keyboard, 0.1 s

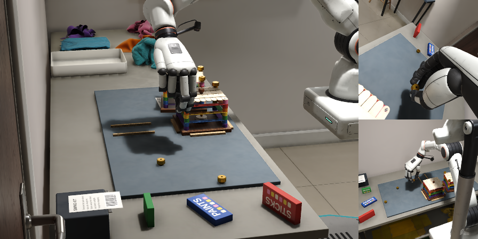R 6 577 1625, -2 100 -2, 35 -1 -94, 11, tips 21 49 176, 34 81 178, 9 81 177, -14 58 85, -30 57 77. Base. Camera 711, 0 36 93, 100 0 0

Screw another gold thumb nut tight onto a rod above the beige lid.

> d4 r9 w20 q4 x11 ring -1 0 -2 little 0 0 -2
